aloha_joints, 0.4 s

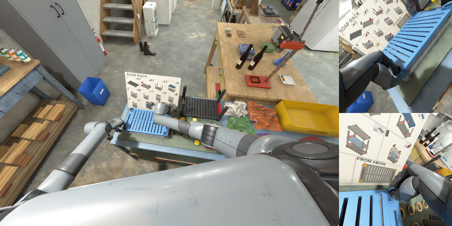R joints 33 6 -60 49 -2 -75 114, 576 -94 86, -1 1 -100, 60 -80 -1, 12, tips 17 32 124, 25 61 124, 6 61 125, -13 40 67. L joints 3 38 -29 85 53 -38 -27, 503 268 85, 0 0 -100, -79 62 0, 2, tips 17 -33 124, 25 -60 125, 6 -44 75, -13 -40 66. Torso joints 916. Base. Head -10 59. Camera 117 -11 856, 51 -9 -86, -17 -99 0
[0.059, 0.657, -0.502, 1.490, 0.926, -0.658, -0.471, 0.02, 0.017, -0.033, 0.124, 0.025, -0.060, 0.125, 0.006, -0.044, 0.075, -0.013, -0.040, 0.066, 0.570, 0.099, -1.039, 0.853, -0.040, -1.311, 1.997, 0.13, 0.017, 0.032, 0.124, 0.025, 0.061, 0.124, 0.006, 0.061, 0.125, -0.013, 0.040, 0.067, 0.916, 0.000, 0.000, 0.000, -0.169, 1.028]

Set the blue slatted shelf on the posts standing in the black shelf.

[0.062, 0.653, -0.504, 1.482, 0.928, -0.654, -0.476, 0.00, 0.017, -0.042, 0.124, 0.023, -0.052, 0.125, 0.006, -0.043, 0.075, -0.013, -0.040, 0.067, 0.572, 0.094, -1.041, 0.841, -0.040, -1.305, 2.000, 0.00, 0.017, 0.041, 0.124, 0.025, 0.054, 0.124, 0.006, 0.053, 0.125, -0.013, 0.040, 0.067, 0.916, 0.000, 0.000, 0.000, -0.166, 1.026]
